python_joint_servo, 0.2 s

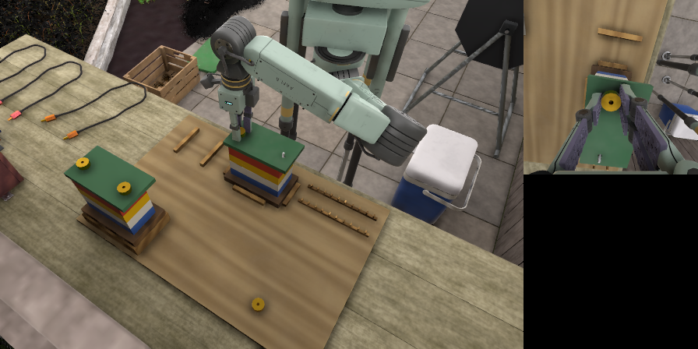R joints -27 108 56 123 55 106 -6, 470 -209 179, 0 0 -100, -98 18 0, 25. Torso joints 616. Base. Camera 1076 -22 824, -59 -13 -80, -21 98 0
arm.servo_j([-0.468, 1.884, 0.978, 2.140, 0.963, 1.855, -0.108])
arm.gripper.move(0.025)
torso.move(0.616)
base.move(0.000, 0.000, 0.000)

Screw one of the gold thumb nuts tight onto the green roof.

arm.servo_j([-0.463, 1.882, 0.977, 2.141, 0.963, 1.859, 0.424])
arm.gripper.move(0.000)
